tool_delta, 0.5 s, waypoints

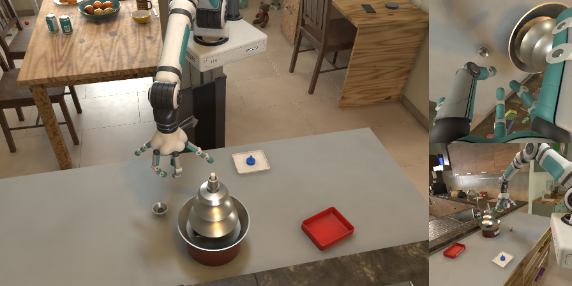R -133 827 807, -1 100 -6, -15 -6 -99, 38, tips 0 -26 147, 113 -37 129, 16 22 147, -16 22 147, -113 -37 129. Base. Camera 1096, 0 67 74, 100 0 0

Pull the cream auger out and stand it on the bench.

R591545427502501484462t500526485i497501504m485480487r515479487l506502506
